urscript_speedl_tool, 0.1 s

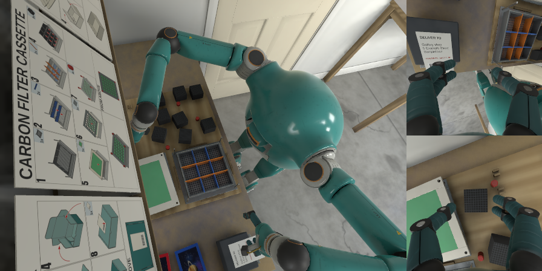R -194 915 365, -39 92 -9, -6 7 100, 67, tips 0 -43 145, 12 42 147, -12 41 147. L 245 818 44, -13 94 30, -28 -33 90, 67, tips 0 43 145, 12 -42 147, -12 -42 147. Base. Camera 1004, 10 91 41, 99 -11 0

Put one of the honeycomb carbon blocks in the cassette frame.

speedl(in_tool([0.014, 0.006, 0.034, -0.06, -0.09, 0.05]), a=5) # right
rq_move(119) # right
set_thumb([0.000, 0.000, 0.000]) # right
set_index([0.000, 0.000, 0.000]) # right
set_middle([0.000, 0.000, 0.000]) # right
speedl(in_tool([0.000, 0.000, 0.000, 0.00, 0.00, 0.00]), a=5) # left
rq_move(119) # left
set_thumb([0.000, 0.000, 0.000]) # left
set_index([0.000, 0.000, 0.000]) # left
set_middle([0.000, 0.000, 0.000]) # left
set_base([0.000, 0.000, 0.00])
